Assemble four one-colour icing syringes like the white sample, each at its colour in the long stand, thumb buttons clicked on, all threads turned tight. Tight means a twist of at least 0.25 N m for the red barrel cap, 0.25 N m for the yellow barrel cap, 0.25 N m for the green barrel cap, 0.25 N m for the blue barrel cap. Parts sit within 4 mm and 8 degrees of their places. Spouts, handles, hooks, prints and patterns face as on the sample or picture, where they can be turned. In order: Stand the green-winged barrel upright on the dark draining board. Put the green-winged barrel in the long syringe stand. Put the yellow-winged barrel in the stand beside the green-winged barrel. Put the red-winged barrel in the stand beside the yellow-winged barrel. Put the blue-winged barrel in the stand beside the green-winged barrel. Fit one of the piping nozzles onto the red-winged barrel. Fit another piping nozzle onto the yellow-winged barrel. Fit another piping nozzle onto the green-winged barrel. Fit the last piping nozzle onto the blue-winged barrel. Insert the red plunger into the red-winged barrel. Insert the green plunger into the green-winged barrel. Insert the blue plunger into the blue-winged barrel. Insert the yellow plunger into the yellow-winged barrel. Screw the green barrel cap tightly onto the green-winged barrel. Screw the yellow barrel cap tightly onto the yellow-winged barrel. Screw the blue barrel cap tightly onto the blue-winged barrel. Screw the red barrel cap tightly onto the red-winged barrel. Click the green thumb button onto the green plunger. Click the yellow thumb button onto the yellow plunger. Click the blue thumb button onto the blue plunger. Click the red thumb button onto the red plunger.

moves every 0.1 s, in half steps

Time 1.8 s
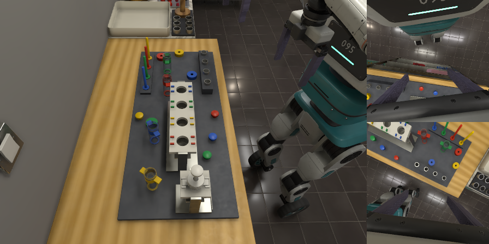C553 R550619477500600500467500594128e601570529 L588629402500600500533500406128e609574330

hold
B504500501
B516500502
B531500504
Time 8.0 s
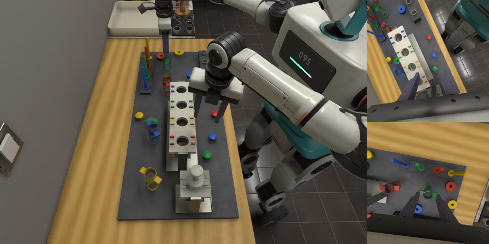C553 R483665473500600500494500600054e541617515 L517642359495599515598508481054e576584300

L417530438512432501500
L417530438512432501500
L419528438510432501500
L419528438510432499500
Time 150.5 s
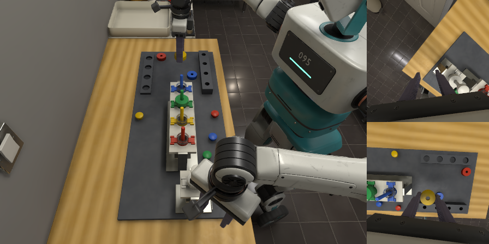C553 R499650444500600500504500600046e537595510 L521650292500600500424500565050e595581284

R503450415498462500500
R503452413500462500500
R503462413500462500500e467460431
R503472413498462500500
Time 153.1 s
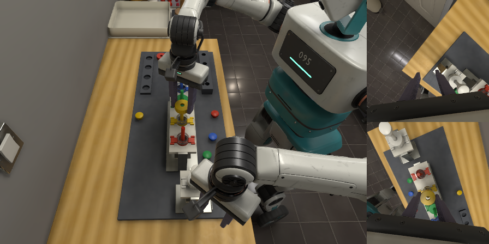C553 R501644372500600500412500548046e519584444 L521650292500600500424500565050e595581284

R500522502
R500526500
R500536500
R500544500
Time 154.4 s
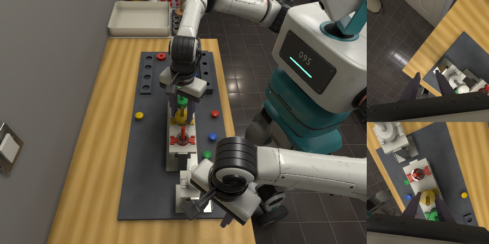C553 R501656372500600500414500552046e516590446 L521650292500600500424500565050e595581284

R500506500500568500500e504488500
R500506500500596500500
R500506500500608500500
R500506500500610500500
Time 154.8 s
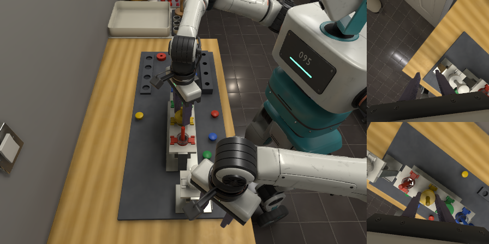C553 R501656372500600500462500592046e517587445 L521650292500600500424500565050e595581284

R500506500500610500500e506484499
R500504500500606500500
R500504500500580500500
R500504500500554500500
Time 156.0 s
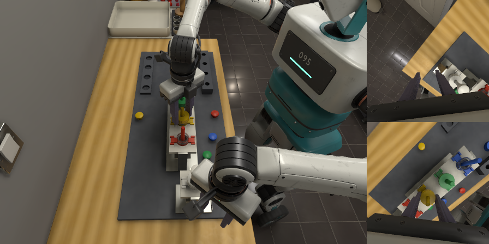C553 R501656372500600500579500562046e520582444 L521650292500600500424500565050e595581284

R500504500500538500500
R500504500500542500500
R500504500500568500500
R500504500500596500500
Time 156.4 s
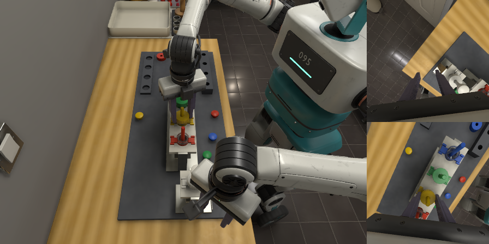C553 R501656372500600500596500529046e520580444 L521650292500600500424500565050e595581284

R500504500500608500500e511478493
R500504500500610500500
R500504500502610500500
R500504500502612500500
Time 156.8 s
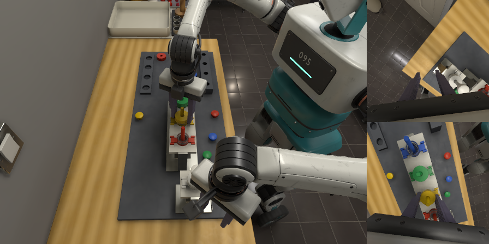C553 R501657372500600500587500450046e523576443 L521650292500600500424500565050e595581284

R500502500500612502500
R498502500500606500500e517474488
R498502500500580500500
R500502500502552500500
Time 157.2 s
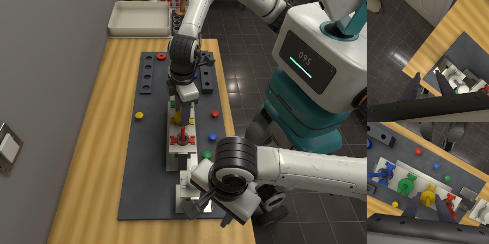C553 R501657372500600500530500405046e526571441 L521650292500600500424500565050e595581284

R500502500502538500500
R500502500500536500500
R500502500500536500500e500502500
R498502500500540500500e494508503
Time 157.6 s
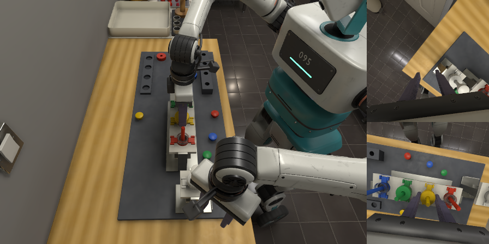C553 R501657372500600500502500400046e527570440 L521650292500600500424500565050e595581284

R498502500500566500500
R500502502500594500500e500500498
R500502502502608500500
R500502502502610500500e500500496
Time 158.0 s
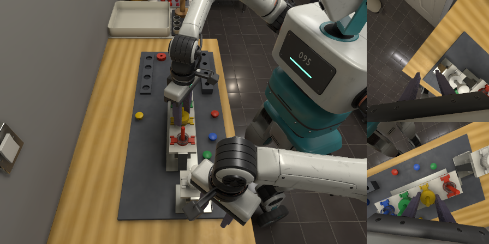C553 R501657372500600500442500419046e527570440 L521650292500600500424500565050e595581284

R500502500500610500500
R500502500500610500500
R500502502502610500500
R500500500500604500500
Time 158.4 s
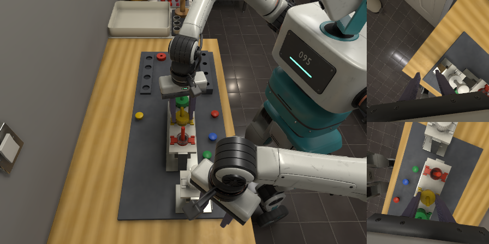C553 R501657372500600500401500488046e529567438 L521650292500600500424500565050e595581284

R500500502500574500500
R500500502500540500500
R500500500500516500500
hold
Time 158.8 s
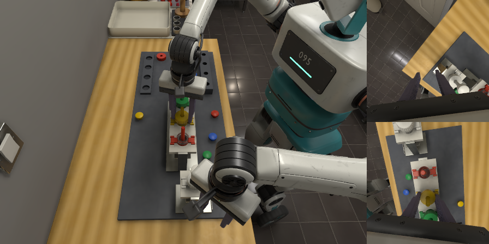C553 R501657372500600500403500525046e531565436 L521650292500600500424500565050e595581284

hold
R500500500500500500511
hold
hold
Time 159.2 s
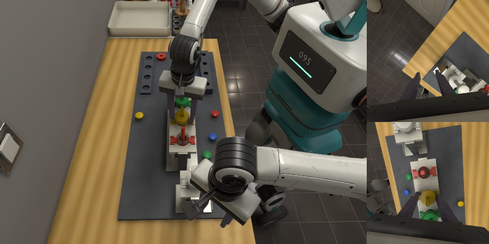C553 R501657372500600500403500525057e531565436 L521650292500600500424500565050e595581284

hold
R500500500500494500500
R500500500500474500500
R500500500500448500500
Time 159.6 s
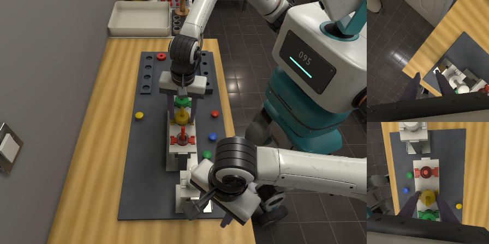C553 R501657372500600500401500512057e531565437 L521650292500600500424500565050e595581284

R500500500500422498500
R498500500500406500500
R498500500500398500500
R500500500500396500500
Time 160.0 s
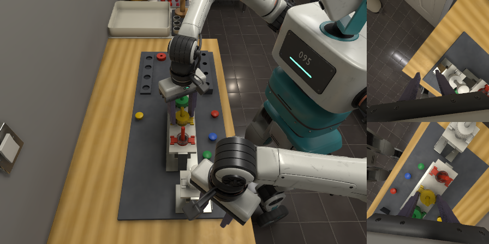C553 R501657372500600500417500444057e527570440 L521650292500600500424500565050e595581284

R500500500500396500500
R502500500500398500500
R500500500500398500500e491516507
R500500500500396500500
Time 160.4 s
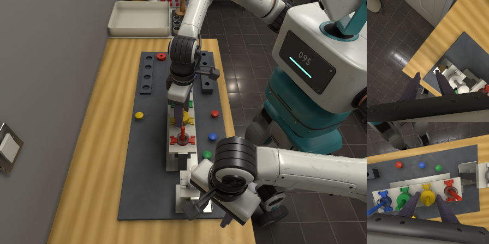C553 R501657372500600500481500402057e524574442 L521650292500600500424500565050e595581284

R500500500500396500500
R500500500500398500500
R500500500500398500500
R500500500500396500500
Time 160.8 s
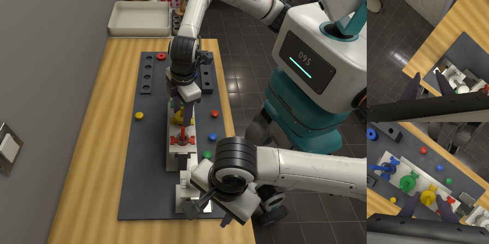C553 R501657372500600500556500417057e521579444 L521650292500600500424500565050e595581284

R500502500500396500500e492514505
R500502500500396500500
R500500500500396500500
R500500500500398498500
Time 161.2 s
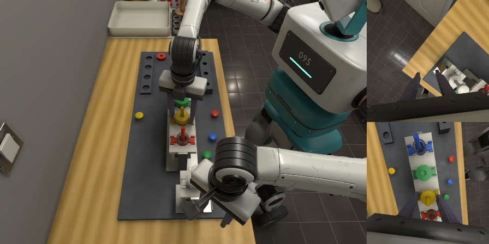C553 R501657372500600500598500481057e519582445 L521650292500600500424500565050e595581284

R500500500500398498500
R500500500500396500500
R500500500500396500500e496510500
R500500500500396500500
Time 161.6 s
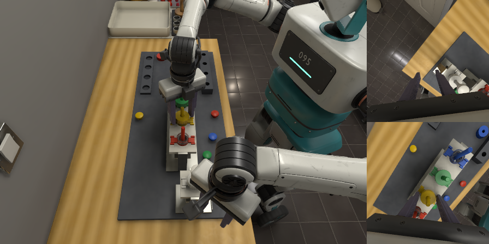C553 R501657372500600500583500556057e518586445 L521650292500600500424500565050e595581284

R500500500500396500500
R500500500500398500500
R500500500500398500500
R500500500500396500500
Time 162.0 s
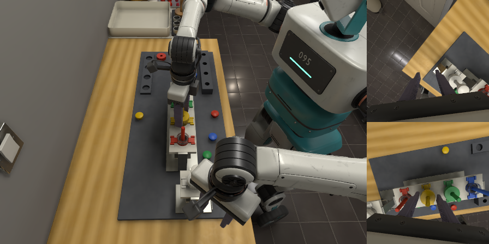C553 R501657372500600500519500598057e517589446 L521650292500600500424500565050e595581284

R500502500500396500500e498508498
R500500500500396500500
R500498500500396500500
R500500500500400500500
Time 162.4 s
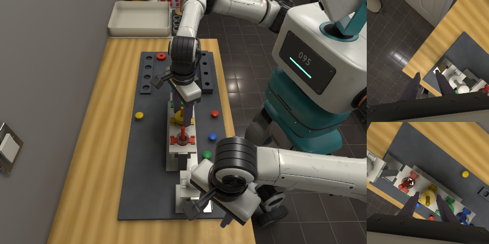C553 R501657372500600500444500583057e516592446 L521650292500600500424500565050e595581284

R500502500500414500500
R500500500502434500500
R500500500502464500500
R500500500500488500500
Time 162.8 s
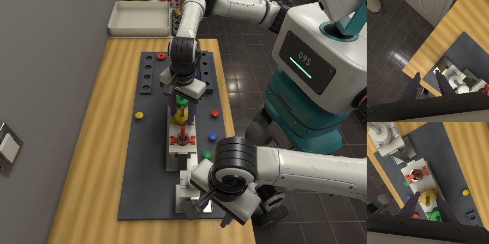C553 R501657372500600501416500554057e516594445 L521650292500600500424500565050e595581284

R500500500
R500500500500500500480
hold
hold
hold
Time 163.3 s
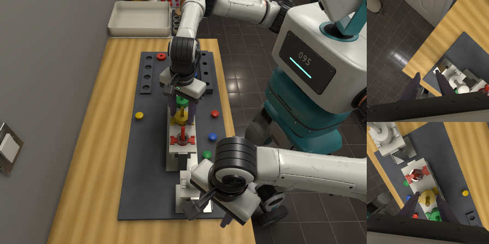C553 R501657372500600500416500554054e516594445 L521650292500600500424500565050e595581284

hold
hold
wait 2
R500502500500516500500
R500504500500538500500e502490502
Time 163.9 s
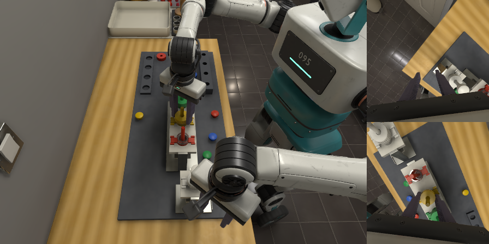C553 R501657372500600500418500558046e516594445 L521650292500600500424500565050e595581284

R500506500500568500500
R500506500500596500500
R500506500500608500500
R500504500500610502500
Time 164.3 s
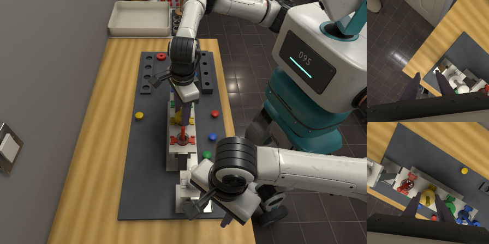C553 R501657372501600500470500595046e516591446 L521650292500600500424500565050e595581284

R500504500500610502500
R500504500500610500500e504484500
R500504500500610500500
R500504500500610500500
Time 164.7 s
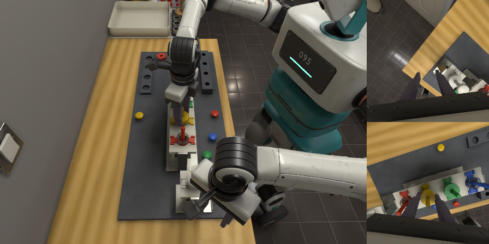C553 R501657372500600500550500587046e517588446 L521650292500600500424500565050e595581284

R500504500500610500500
R500504500502610500500
R500504500502610500500e510478495
R500504500500610500500
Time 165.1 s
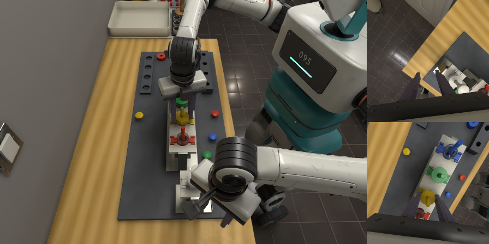C553 R501657372500600500598500522046e518585445 L521650292500600500424500565050e595581284

R500504500500610500500
R500504500500610500500
R500502500502610500500
R500502500502610500500
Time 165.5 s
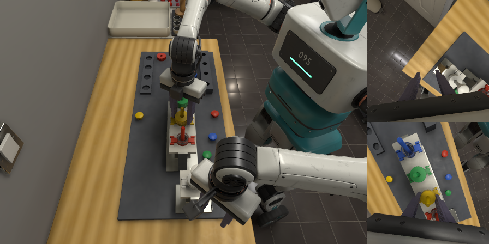C553 R501657372500600500582500442046e520581444 L521650292500600500424500565050e595581284

R500502500500610500500
R500502500500610500500e512478495
R500502500500610500500
R500502500500610500500
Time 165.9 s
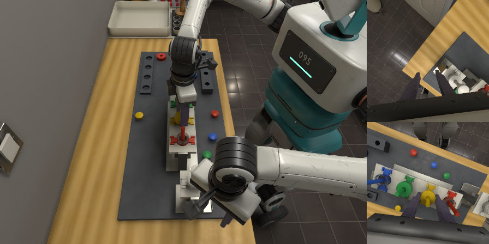C553 R501657372500600500512500401046e522577443 L521650292500600500424500565050e595581284

R500502500500608500500
R500502500500608498500e515478486
R500502500500610498500
R500502500502610500500
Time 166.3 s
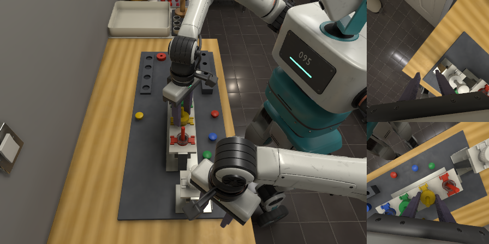C553 R501657372500600500435500424046e525572441 L521650292500600500424500565050e595581284

R500502502502610500500
R500502502500606500500
R500500502500588500500
R500500502500570500500
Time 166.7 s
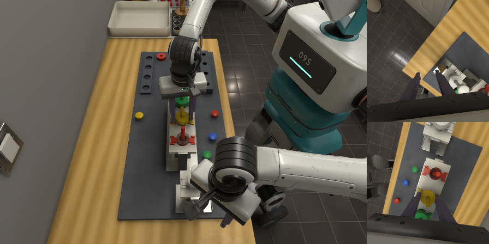C553 R501657372500600500401500485047e528568439 L521650292500600500424500565050e595581284

R500500502500562500500
R500500500500554500500
R500500500500534500500
R500500500500518500500
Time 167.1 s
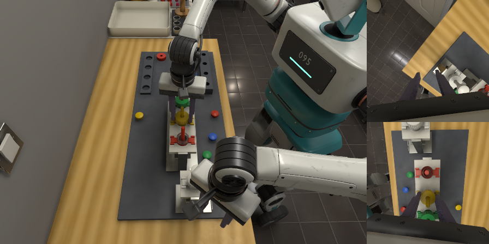C553 R501657372500600500401500514046e530567437 L521650292500600500424500565050e595581284

hold
hold
R500500502500514500514
hold
hold
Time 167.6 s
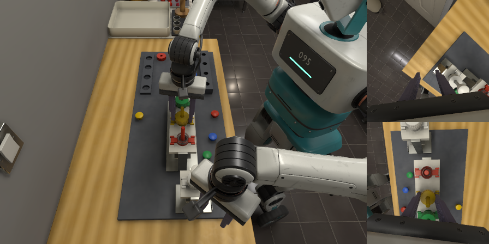C553 R501658372500600500401500516056e530567437 L521650292500600500424500565050e595581284

hold
hold
hold
R500480500
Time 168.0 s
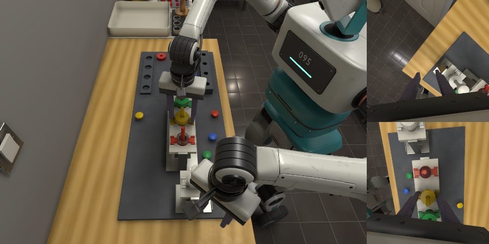C553 R501657372500600500402500520060e530566437 L521650292500600500424500565050e595581284

R501458506500494500504
R503448526500464500500
R505450546500432500500
R506454558500414500500
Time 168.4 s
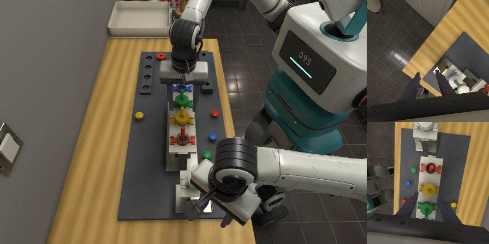C553 R502647378500600500400500494064e531563445 L521650292500600500424500565050e595581284

R507460564500408500500
R509466565502406500500
R509474565502404500500e499504570
R507484564502404498500e499510568
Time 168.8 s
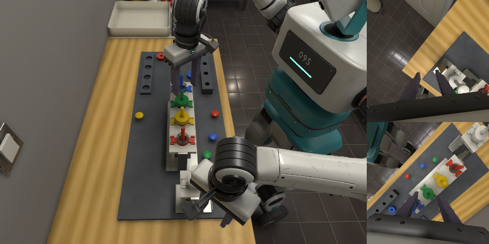C553 R503640392499600500429499430064e530563461 L521650292500600500424500565050e595581284

R507492564500404498500
R509500567500404500500
R509508569502404500500
R509520565502404500500
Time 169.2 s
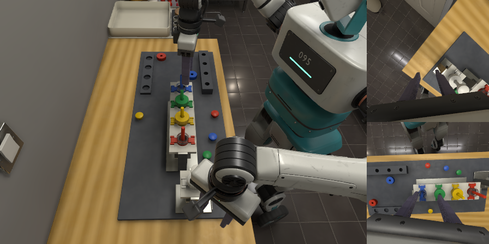C553 R505639406499600500493500400064e530569478 L521650292500600500424500565050e595581284

R507532564502406500500e501538562
R507542564502406500500e505540562
R509546563500404500500e507546562
R509546565500404498500e511550563
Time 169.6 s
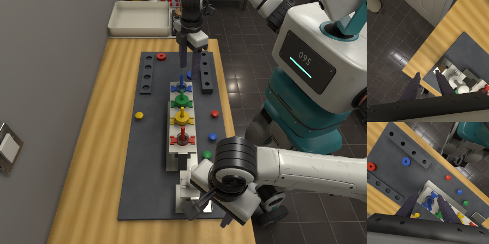C553 R507648420499600500561500421064e530578492 L521650292500600500424500565050e595581284

R507546566502404500500e517548561
R507548566502404500500e520548558
R509548565502404500500e524550556
R509548565500404500500e530552555
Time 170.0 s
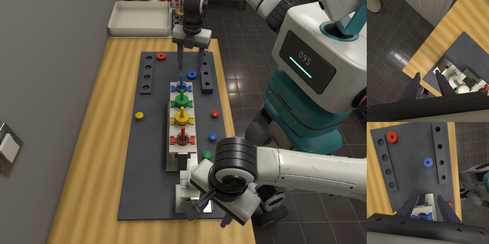C553 R508658435500600500598500482064e535589506 L521650292500600500424500565050e595581284

R509548565500404500500e536548553
R509546565502404500500
R509546565502404500500
R507548566502404500500
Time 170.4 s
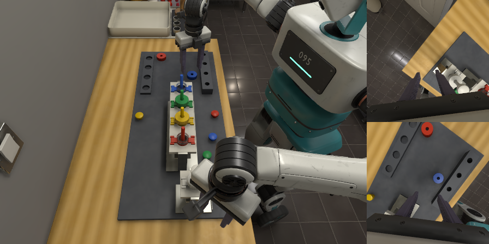C553 R510669449500600500586501552064e544600517 L521650292500600500424500565050e595581284

R507550564502404500500
R509550561500404500500
R506548554500412500500
R504546536502444500500
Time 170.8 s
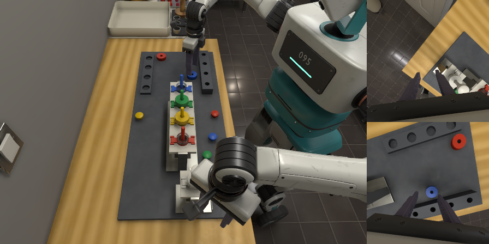C553 R512680463500600499532501595064e555610525 L521650292500600500424500565050e595581284

R502540518502478500500
R501524506
R500508502
hold
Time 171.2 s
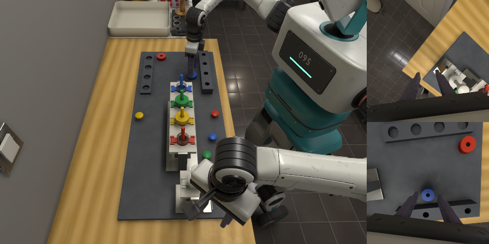C553 R512685465500600500523500597064e556612526 L521650292500600500424500565050e595581284

hold
hold
R500514500
R500528500
R500530500
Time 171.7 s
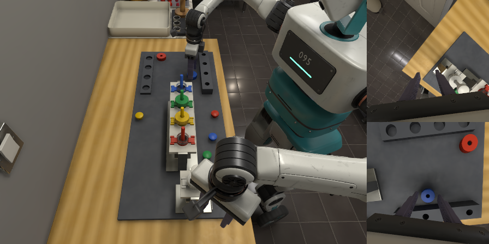C553 R512689465500600500523500597064e556612526 L521650292500600500424500565050e595581284

R500526500
R502516500
hold
hold
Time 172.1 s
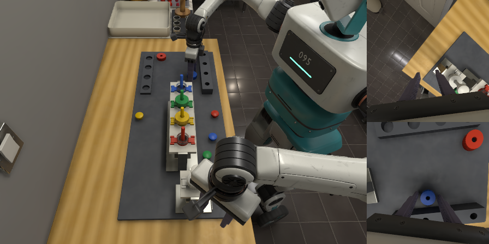C553 R512692465500600500523500597064e555612525 L521650292500600500424500565050e595581284

R500500500500500500478
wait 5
R500500500500500500494
hold
hold
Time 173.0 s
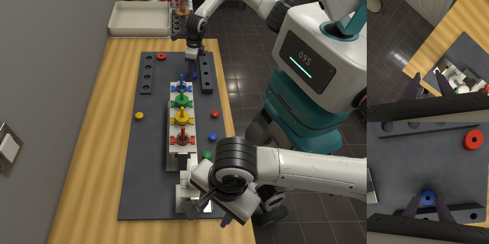C553 R512692465500600500523500597047e555612525 L521650292500600500424500565050e595581284

R500480496500498500500
R497458488500494500500
R493442471500482500500
R489436453500470500500
